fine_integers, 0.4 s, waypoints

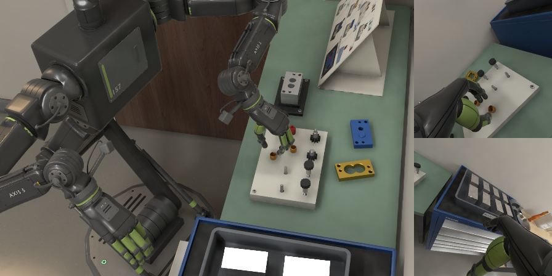R 402 -376 203, 0 0 -100, 100 0 0, 96, tips 15 -12 123, 21 106 124, 4 106 125, -13 107 122, -28 104 102. L 482 101 76, 0 1 -100, -99 -17 0, 29, tips 15 -25 124, 24 -69 125, 6 -69 125, -10 -40 66, -21 -39 60. Base. Camera 1031 -796 1302, -44 51 -74, 82 57 -10
40159,-37560,20286,-22190,-22191,-4,9600,1497,-1203,12307,2111,10564,12424,396,10632,12533,-1254,10667,12163,-2814,10435,10223,48194,10052,7587,-23919,20243,89,2916,1503,-2451,12403,2392,-6863,12500,625,-6870,12526,-974,-4023,6577,-2140,-3894,5981,0,0,0

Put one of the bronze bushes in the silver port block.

40128,-37511,20317,-22202,-22202,1,9600,1492,-1200,12307,2112,10562,12425,393,10631,12533,-1256,10666,12164,-2816,10434,10224,48039,10002,4973,-23944,20229,88,1994,1514,-3025,12304,2395,-6479,12503,624,-6421,12429,-975,-4024,6580,-2112,-3968,5947,-4,1,-1
